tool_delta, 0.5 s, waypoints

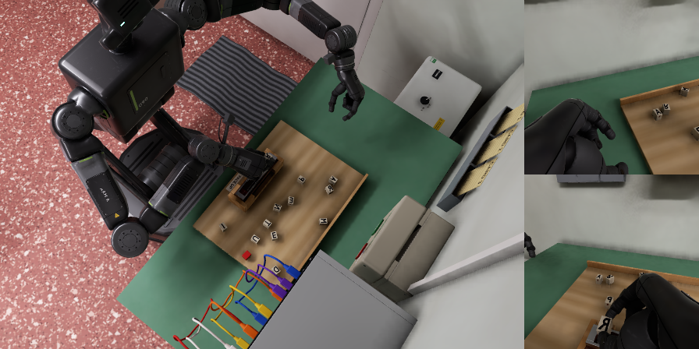R 56 1322 569, 45 78 44, 79 -13 -60, 9, tips 15 30 124, 15 62 125, 6 45 63, -10 43 56, -22 42 51. L 278 1306 716, -32 84 -43, -81 0 59, 20, tips 15 -22 125, 15 -71 125, 6 -44 74, -10 -40 66, -21 -39 59. Base. Camera 2246, 3 93 36, 100 -3 0

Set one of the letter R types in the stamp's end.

R497498510500501500491t501512497i502489496m500500500r500499500l501499501 L500499501500500500499t500500500i499501500m500500500r500500500l500501501 B500500500
